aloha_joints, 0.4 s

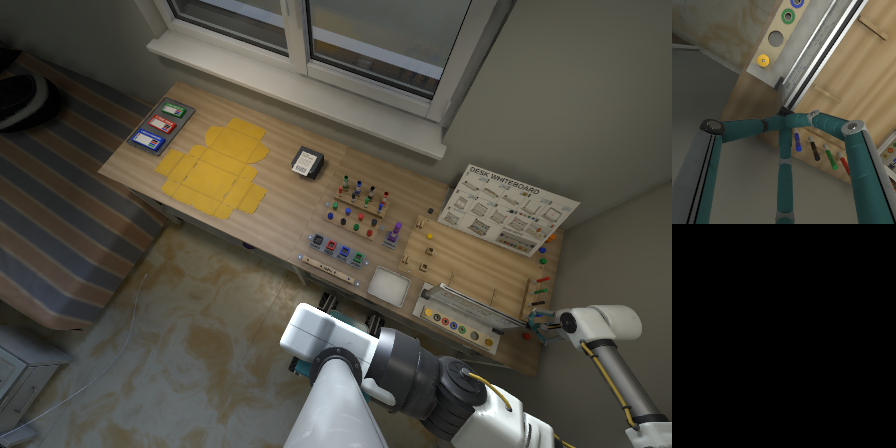R joints 43 103 -68 124 83 -64 25, 324 -540 248, 1 0 -100, 100 1 1, 0, tips 0 -3 199, 5 3 199, -4 4 199. Torso joints 502. Base. Camera 19 20 1255, 33 15 -93, 42 -91 0
[0.754, 1.792, -1.195, 2.172, 1.449, -1.120, 0.437, 0.00, 0.000, -0.003, 0.199, 0.005, 0.003, 0.199, -0.004, 0.004, 0.199, 0.502, 0.000, 0.000, 0.000]

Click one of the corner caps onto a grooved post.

[0.764, 1.809, -1.171, 2.191, 1.481, -1.151, 0.419, 0.19, 0.000, -0.024, 0.200, 0.021, 0.012, 0.199, -0.021, 0.012, 0.200, 0.501, 0.000, 0.000, 0.000]
